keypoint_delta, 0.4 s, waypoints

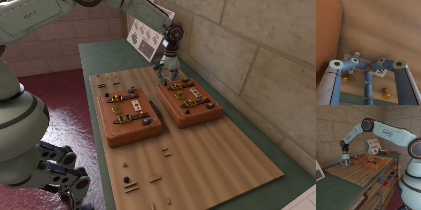R 66 493 789, 0 100 0, -20 0 98, 9, tips 0 -13 131, 10 6 131, -11 6 131. Base. Camera 503, 2 63 78, 100 -3 0

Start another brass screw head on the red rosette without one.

R495459493498499510500499492t500505496i492495494m509496494 B500500500
